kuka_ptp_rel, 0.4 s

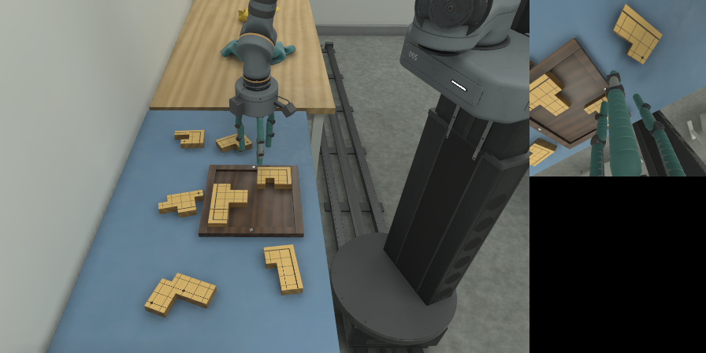R joints -28 76 67 103 -19 10 -25, 431 -206 56, -1 -5 -100, -17 -98 5, 67. Torso joints 868. Base. Camera 713 562 694, -27 -69 -67, -93 37 1

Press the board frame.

PTP_REL {A1 15.32, A2 -10.01, A3 3.53, A4 -15.18, A5 7.90, A6 15.06, A7 1.36}
SET_torso({t1 -2.1})
